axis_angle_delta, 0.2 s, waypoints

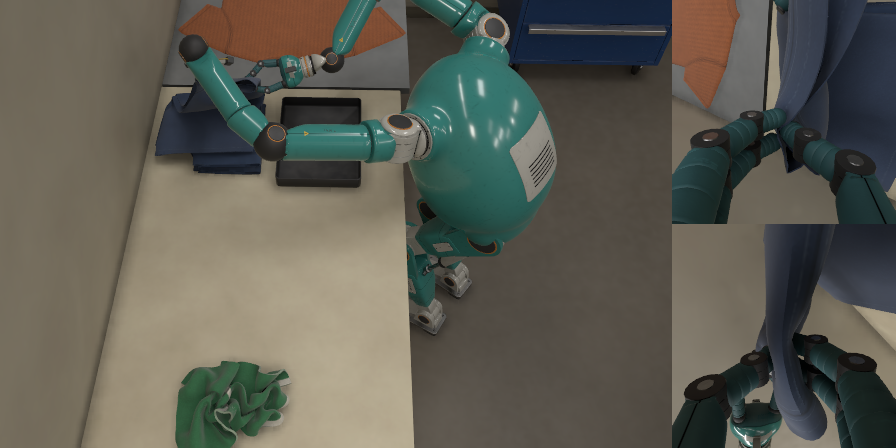R 577 232 173, 69 70 -18, -62 44 -65, 1, tips 0 -10 147, 12 7 148, -12 9 148. L 647 326 229, 32 -42 -85, -52 67 -53, 0, tips 0 6 147, 12 -6 147, -12 -9 148. Base. Camera -518 1363 1651, 34 -47 -81, -82 -58 0

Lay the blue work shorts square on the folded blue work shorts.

right position: 0.2 -0.4 -0.9; rotation: -0.87 -0.05 0.49 2.1; gripper: 0.0; thumb: 0.0 1.0 -0.4; index: 0.0 -0.7 -0.3; middle: 0.0 -0.7 -0.3
left position: 0.2 -0.2 -1.0; rotation: -0.51 -0.86 0.00 0.5; thumb: 0.0 -1.4 -0.7; index: 0.0 0.9 -0.4; middle: 0.0 1.0 -0.5
base: 0.0 0.0 0.0
